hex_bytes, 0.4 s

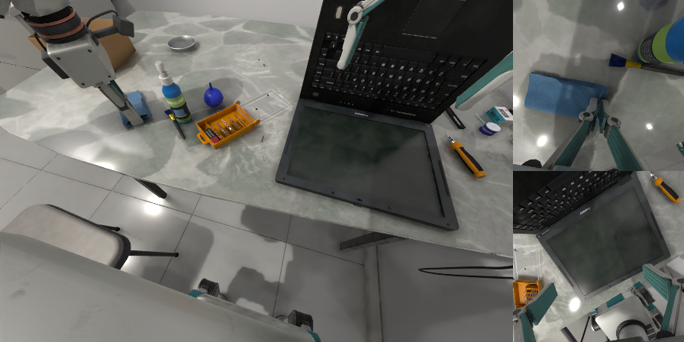R 198 148 229, 0 100 0, 81 0 -58, 144. L -309 304 335, -3 100 4, 53 5 -85, 5. Camera 322, 0 86 50, 100 0 0

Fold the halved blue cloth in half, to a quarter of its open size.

8008008008008008000008007AE66677A7F7803F36
